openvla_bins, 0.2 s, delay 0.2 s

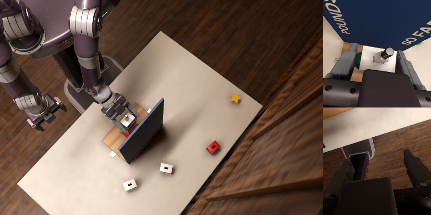R -391 36 1167, -1 29 96, -72 66 -21, 94. L -129 58 1319, 54 64 55, -63 74 -24, 71. Base. Camera 1487, 1 -30 -96

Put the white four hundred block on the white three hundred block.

128 128 128 128 128 128 255 117 114 116 130 128 128 191 128 128 128
